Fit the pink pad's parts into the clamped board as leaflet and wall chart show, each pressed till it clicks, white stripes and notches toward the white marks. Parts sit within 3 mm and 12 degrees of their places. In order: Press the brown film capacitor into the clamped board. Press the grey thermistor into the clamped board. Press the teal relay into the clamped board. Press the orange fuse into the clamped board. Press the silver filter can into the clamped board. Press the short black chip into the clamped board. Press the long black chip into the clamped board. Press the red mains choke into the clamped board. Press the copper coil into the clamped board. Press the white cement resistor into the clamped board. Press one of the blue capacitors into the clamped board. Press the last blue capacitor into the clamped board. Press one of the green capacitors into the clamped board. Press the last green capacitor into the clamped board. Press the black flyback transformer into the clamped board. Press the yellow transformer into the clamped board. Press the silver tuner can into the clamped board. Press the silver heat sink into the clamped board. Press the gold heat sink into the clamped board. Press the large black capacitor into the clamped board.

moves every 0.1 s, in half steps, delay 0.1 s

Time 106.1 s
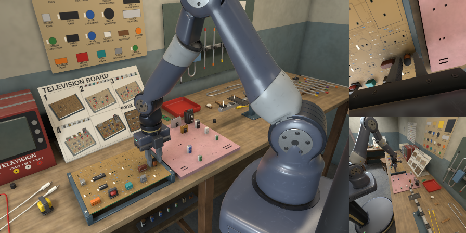C527 R474632412500600499583500556026e514502392

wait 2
R502474500
R502448502
R510430510
R521424522
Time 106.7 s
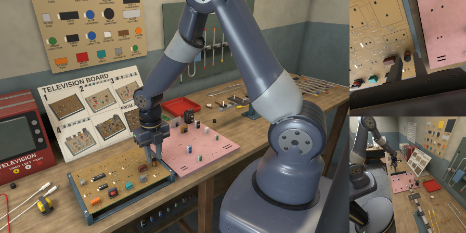C527 R474625413500600499583500556026e520497390

R543452545
R563490568
R571510578
R574514580
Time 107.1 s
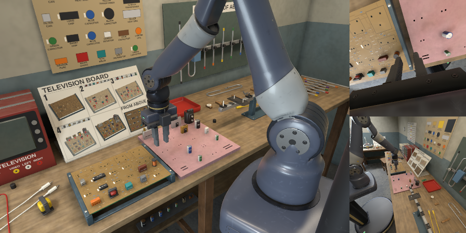C527 R484617424500600499583501556026e529494394

R573514576
R573514576
R574514580
R573514578
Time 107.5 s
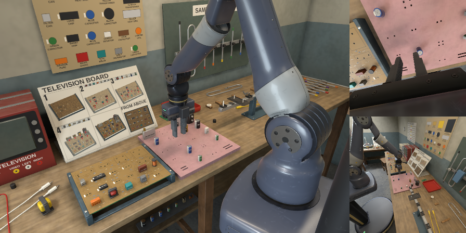C527 R500620441499600499583501556026e535496403

R573514578
R571516578
R568514575
R568514571
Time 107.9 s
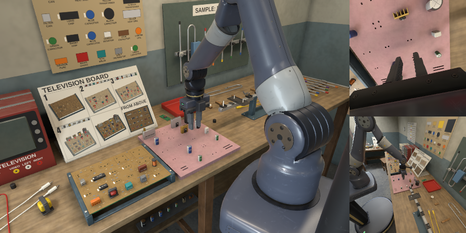C527 R515624458499600499583501556026e541500414

R554520555
R538526541
R519526522
R505522505
